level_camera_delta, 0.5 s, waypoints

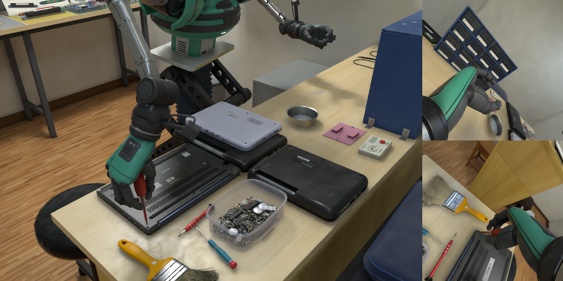R -150 487 594, 6 98 21, -68 19 -70, 10, tips 16 33 124, 24 58 125, 6 56 125, -10 44 56, -22 42 51. L 365 377 1314, -19 2 -98, -98 3 20, 42, tips 15 -18 124, 23 -75 126, 6 -75 125, -10 -40 66, -21 -39 60. Base. Camera 584, -1 51 86, 100 2 0

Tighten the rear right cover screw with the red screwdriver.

R501504500500496500491t502516494i498491497m500495498r500500500l500500500 L500500500500500500501t500500500i500500500m500500500r500500500l500500500 B500500500
